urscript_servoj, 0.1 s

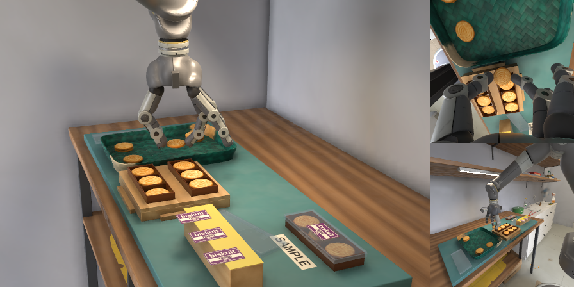R joints -14 25 1 98 -18 67 14, 595 141 102, 1 1 -100, 95 -30 0, 36, tips 0 -31 176, 30 105 171, 0 28 178, -30 106 171. Torso joints 682. Base. Camera 225 -897 467, 38 86 -33, 91 -40 0
servoj([-0.2417, 0.4308, 0.0142, 1.7059, -0.3160, 1.1685, 0.2423])
rq_move(195)
set_thumb([0.000, -0.031, 0.176])
set_index([0.030, 0.105, 0.171])
set_middle([0.000, 0.028, 0.178])
set_ring([-0.030, 0.106, 0.171])
set_torso([0.682])
set_base([0.000, 0.000, 0.0000])

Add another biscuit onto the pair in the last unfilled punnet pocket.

servoj([-0.1624, 0.3438, 0.0148, 1.8381, -0.3087, 1.1271, 0.0848])
rq_move(220)
set_thumb([0.000, -0.026, 0.175])
set_middle([0.000, 0.024, 0.177])
set_ring([-0.030, 0.106, 0.170])
